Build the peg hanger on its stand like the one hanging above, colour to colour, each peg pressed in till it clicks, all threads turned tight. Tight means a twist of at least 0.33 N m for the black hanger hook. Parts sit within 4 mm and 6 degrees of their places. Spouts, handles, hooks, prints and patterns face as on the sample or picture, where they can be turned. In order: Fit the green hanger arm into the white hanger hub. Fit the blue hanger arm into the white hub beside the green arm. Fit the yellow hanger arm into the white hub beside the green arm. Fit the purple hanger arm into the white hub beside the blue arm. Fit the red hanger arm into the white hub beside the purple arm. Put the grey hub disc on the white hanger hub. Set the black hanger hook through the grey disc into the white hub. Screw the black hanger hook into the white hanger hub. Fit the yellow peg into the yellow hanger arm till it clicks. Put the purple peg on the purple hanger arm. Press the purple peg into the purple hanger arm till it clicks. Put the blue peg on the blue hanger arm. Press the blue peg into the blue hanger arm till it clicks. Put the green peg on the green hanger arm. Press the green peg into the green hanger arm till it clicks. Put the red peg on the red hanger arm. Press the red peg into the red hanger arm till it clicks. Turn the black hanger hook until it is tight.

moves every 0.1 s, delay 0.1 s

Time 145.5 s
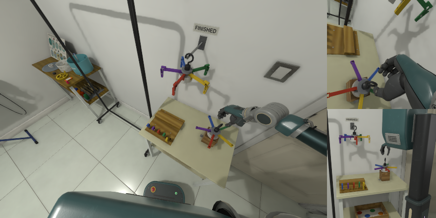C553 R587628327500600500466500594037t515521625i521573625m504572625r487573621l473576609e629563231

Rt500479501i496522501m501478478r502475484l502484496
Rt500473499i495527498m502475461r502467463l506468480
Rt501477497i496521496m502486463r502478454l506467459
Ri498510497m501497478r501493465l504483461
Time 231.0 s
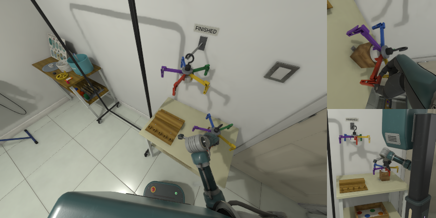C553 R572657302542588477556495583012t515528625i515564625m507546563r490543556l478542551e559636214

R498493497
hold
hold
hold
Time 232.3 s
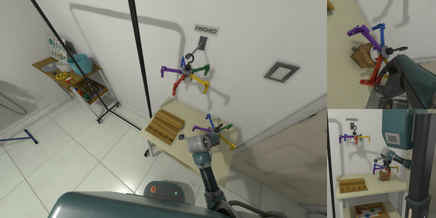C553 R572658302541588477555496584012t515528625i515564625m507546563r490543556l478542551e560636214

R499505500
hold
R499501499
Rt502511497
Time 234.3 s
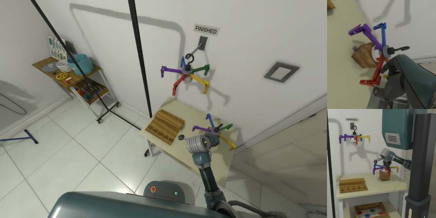C553 R572658302541588477555496584025t515520624i515576625m506544574r490540564l478540557e560636214

R502485504501499499500i500497500r500500502
R507492512501498498500r500500502l500500502
R510498516502498497500
R509500516502498497500l500499501
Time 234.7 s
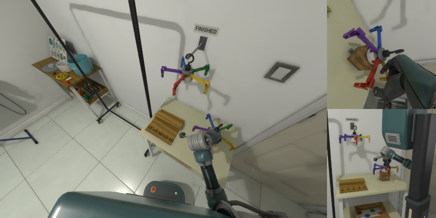C553 R575655306543588479553494585023t515520624i515574625m506543574r490540566l478540559e561636217

R505500510502498497500
hold
hold
R499500499
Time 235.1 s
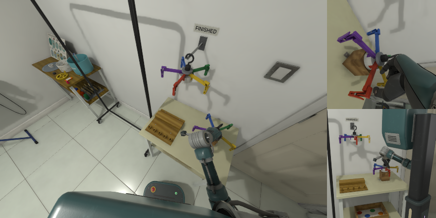C553 R576655308546587481551491585023t515520624i515574625m506543574r490540566l478539560e562636218

hold
hold
R499501500499499501500
R499502500499498502500
R498504500
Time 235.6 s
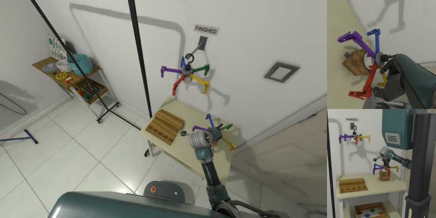C553 R576655309545587481551492586023t515520624i515574625m506543574r490540566l478539560e563636218

R497505499500499500500
R497506499
R498505499
R498506499
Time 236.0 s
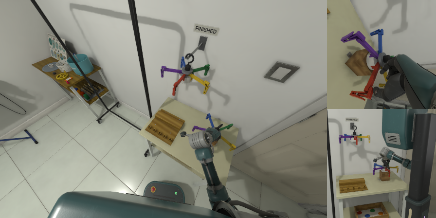C553 R576657309545587481550493587024t514520624i515574625m506543574r490540566l478539560e562636218

R499507499
R499508499
R500510499t505500501e504499496
R501511499t507500501
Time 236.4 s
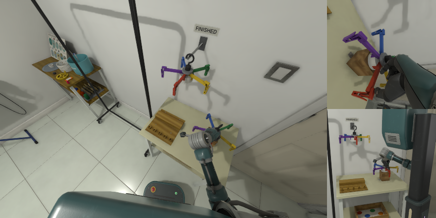C553 R575658309545587481550493586023t510521624i515574625m506543574r490540566l478539560e563636218

R502512499t509500501
R501514499t511501501
R501515498t513501501
R502517498t515501502
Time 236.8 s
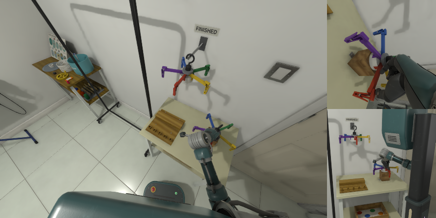C553 R575659310545587481550493586024t506520623i515574625m506543574r490540566l478539560e563636219

R503518498t518501502
R503520498t520502502
R504522497t523502501
R502501501500500500500t526503501
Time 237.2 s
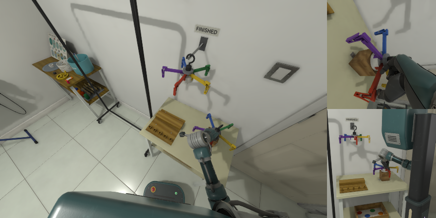C553 R575660310545587480550494586024t503520623i515574625m506543574r490540566l478539560e563636220

Rt529503501
Rt528503501
Rt523506499
Rt522507499
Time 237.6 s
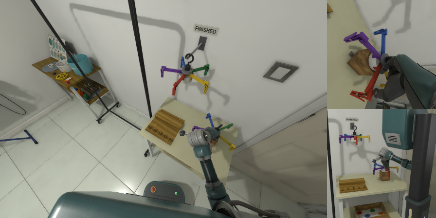C553 R575658310545587479550495587026t514518625i515574625m506543574r490540566l478539560e562636221

Rt521507498
R498504501t521507498
R499493502t520508498
R499487503
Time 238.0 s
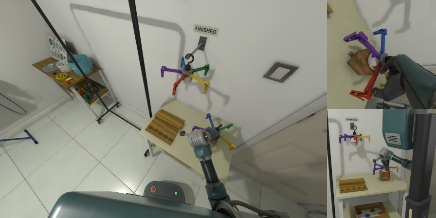C553 R575658310545587479550495587025t518519625i515574625m506543574r490540566l478539560e562636221

R499489503t514507498
Rt498500500
Rt487496501
Rt485495501
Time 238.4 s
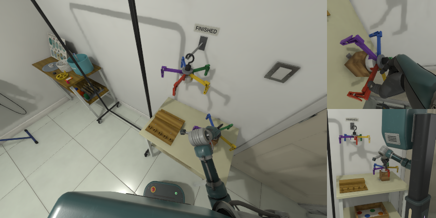C553 R575654310545587480550494587019t532525623i515574625m506543574r490540566l478539560e562636221

Rt487497501
hold
R498498498t496500500i500499500
R496494496500501500500
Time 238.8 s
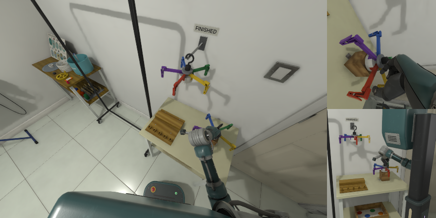C553 R575654310545587480550494586023t516521625i515574625m506543574r490540566l478539560e562636221

R493492490501502500500
R488496482502504500500
R486502477501505500500
R489508483
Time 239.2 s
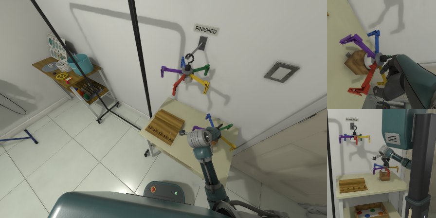C553 R572652305544587480553493584022t515521624i515573625m506543574r490540566l478539560e559636216

R494508492
R498506498
hold
hold
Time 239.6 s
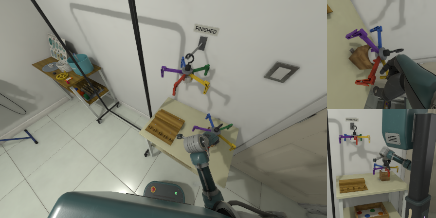C553 R570655302544587479555493583022t515521624i515573625m506543574r490540566l478539560e558636214

hold
R498505500500503499500
R498509501500505498500
R498511501e499500502
R499508500t500503500i500497500
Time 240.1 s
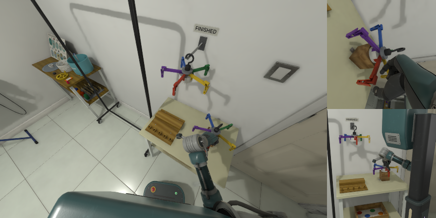C553 R570657303544587477558492581022t515521624i515573625m506543574r490540566l478539560e557637215

R500505499t500505500i500495500
R500503499i500495500
Rt500504500i500495500
Rt500504500i500495500
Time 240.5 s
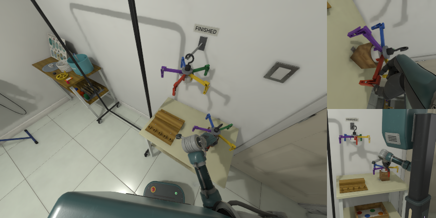C553 R570660303544587477558492581015t515526624i515569625m506543574r490540566l478539560e557636215

Rt500504500i500495500
Rt500499500i500495500
R501500498t500503499i500496499
R503500496t500511497i501491497m500500498r500500498l501501498
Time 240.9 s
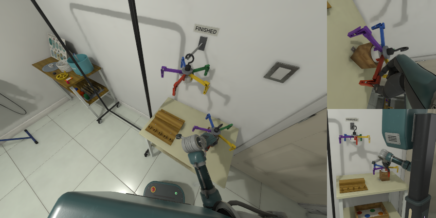C553 R570660303544587477558492581013t515526625i515565626m506543574r490540566l478539560e557636215

R504500495t501515496i502489496m500500497r500500497
R503500496t501509498i501494498m500500497r500500497l501501497
Rm500500497r500500497
R500499499m500500497r500500497l500500498
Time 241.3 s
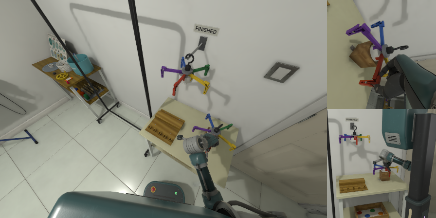C553 R572660301544587477558492581011t515528624i516564625m506544571r490540563l479540557e558636213

Rm500500497r500500497l500500498
hold
Rm500500497r500501497l500501498
Rt501504499i500497499m500500499r500500499l500500499
Rt500499500i500499500m500500501r500500501l500500501
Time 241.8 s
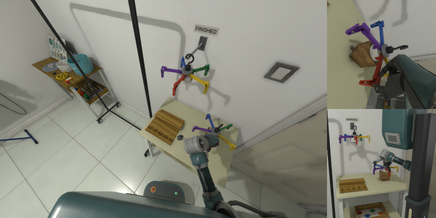C553 R572660301544587477558492581012t514528624i515565625m506544567r490540559l478540554e559636213

Ri500501500m500500502
Rt500498500i500502500
Rt500498500i500502500
Rt500497500i500503500
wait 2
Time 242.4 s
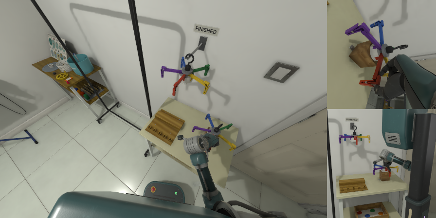C553 R572660301544587477558492581018t514524624i516569625m506544568r490540561l478540555e558636213

Rm500500501r500500501l500499501
Ri500501500m500500502r500500502l501499502
Rt501498500i500503500m500499503r500501503l501499503
R499499499m500499503r500501503
R499494499m500500502r500500502l500500502
R499488499t500499500m500501503r500500502
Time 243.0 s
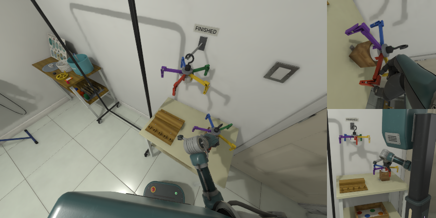C553 R572659301544587477558492581021t515522624i516572625m506543572r490541564l479539558e558636213

R499484500500499500500t500505500i499496500l500500501
R499486500500497500500r500500501l500500501
R499490500500496500500t500505500i500496500
Rt500501500i500499500
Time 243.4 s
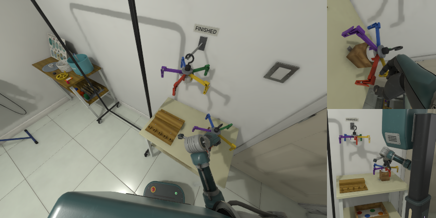C553 R572654301545587478556492582016t515526624i515569625m506544574r490541566l479539559e559636214

Rt500506499i501493499m500500499r500500499l500500499
R499500500t500500499i500499500m499500500r500500501l501500500
Rt501506499i501494499m500500499r500500499l500500499
R499499500501498500500t500497501i500502501m500500501r500500501l500500501
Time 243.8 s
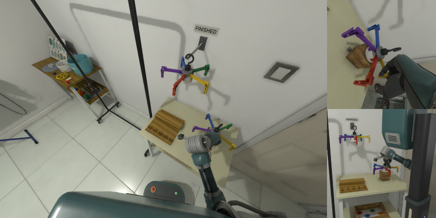C553 R572653301545587479555492583011t515529623i516565625m506544574r490541566l479539559e559636214

R500494501501492501500t500504500i500495499m500500499r500500499l500500499
R502489503501485502500t499498501i499502501m500500501r500500501l500500501
R503487504501480503500
R504489505501479504500
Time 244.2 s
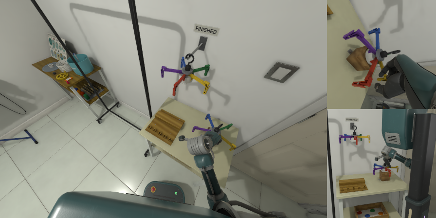C553 R573651303546588486543492590009t515530624i515564625m506544574r490540566l478539559e566634211

R503490505500479504500e535487489
R503490506500479503500t500499500e537485491
R504491505500479503500
R504493505500479503500
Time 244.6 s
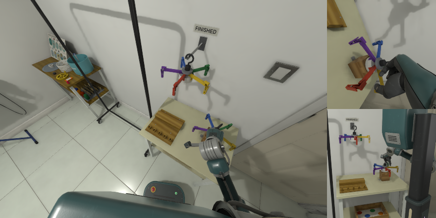C553 R574647306544590499515493599011t515528625i515566626m506544574r490541566l478539560e580628207

R504493505500480504500
R504493505500480504500
R504493504499479503500
R504494505499479503500
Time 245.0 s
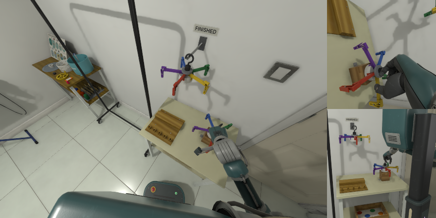C553 R576644308538592511487494599012t515528625i515566626m506544574r490541566l478539560e594619205

R504494505498479503500
R504495504498480504500
R504494504498480503500
R504495504498479503500
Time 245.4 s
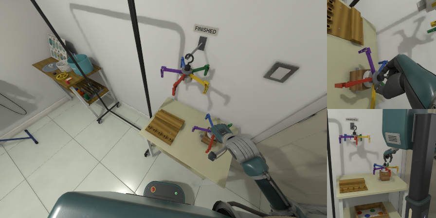C553 R578642310530593519459495591012t515528625i515566626m506544574r490541566l478539560e608606205

R503495504498479503500
R504495504498479503500
R504495504497479503500
R504495504497479503500
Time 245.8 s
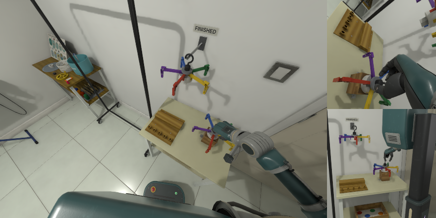C553 R579640313521595524434496575012t515528625i515566626m506544574r490541566l478539560e621588210

R503495504497480502500e515471516
R503496504497480502500e508485514
R503496503497480502500
R503495503497480502500
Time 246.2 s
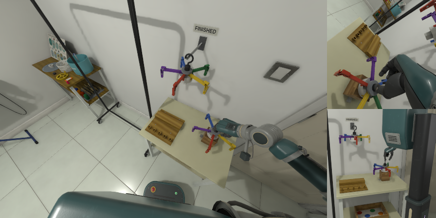C553 R581638314512596524416497554012t515528625i515566626m506544574r490541566l478539560e625580217

R500496502498487501500
hold
R498500499500499500500
hold
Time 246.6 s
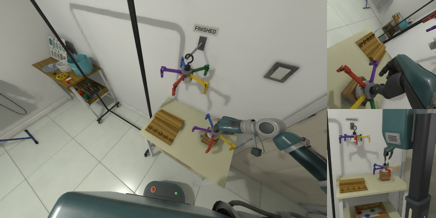C553 R581637315508597524409497541012t515528625i515566626m506544574r490541566l478539560e624582219

hold
hold
R500498501499492500500
R502496503497484500500
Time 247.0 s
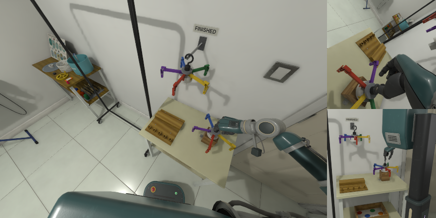C553 R582637315507597524409497540012t515528625i515566626m506544574r490541566l478539560e624583220

R503495505497479501500
R503495505496479501500
R503495504496479500500
R503495504497480499500
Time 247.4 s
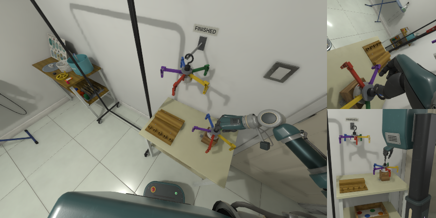C553 R583636317500598520401497514012t515528625i515566626m506544574r490541566l478539560e622589229

R502495504497480500500
R502495504497479499500
R502495504496479499500
R502496505496480499500
